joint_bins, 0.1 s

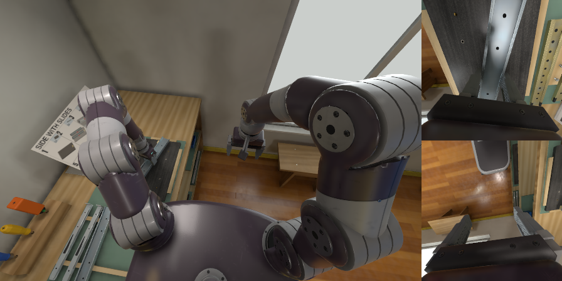R joints -24 7 15 118 0 40 24, 345 -60 332, 0 0 -100, 0 100 0, 94. L joints 32 43 33 91 1 12 -48, 373 385 91, 1 0 -100, 26 96 0, 45. Torso joints 807. Base. Camera 12 12 891, 55 8 -83, 15 -99 0

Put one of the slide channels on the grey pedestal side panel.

128 128 128 128 128 128 128 255 135 134 127 122 135 130 128 105 128 128 128 128
